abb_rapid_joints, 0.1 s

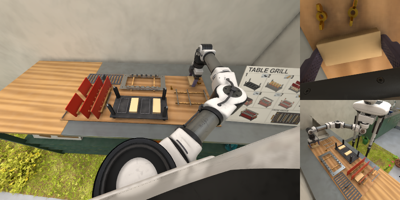R joints 74 94 -94 56 -85 89 -89, 703 -481 28, -1 -1 -100, -95 32 1, 98. Torso joints 613. Base. Head -16 53. Camera 241 -21 536, 58 -17 -80, -28 -96 0
MoveAbsJ [73.9,94.0,-94.1,56.3,-84.8,89.1,-89.0], vmax, fine, tool0;
g_MoveTo 97.6;
Set_torso [612.9];
Set_base [0.0,0.0,0.0];
Set_head [-16.1,52.8];

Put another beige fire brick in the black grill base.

MoveAbsJ [74.2,94.7,-93.8,56.9,-84.5,89.7,-88.7], vmax, fine, tool0;
g_MoveTo 85.9;
Set_head [-15.9,52.7];
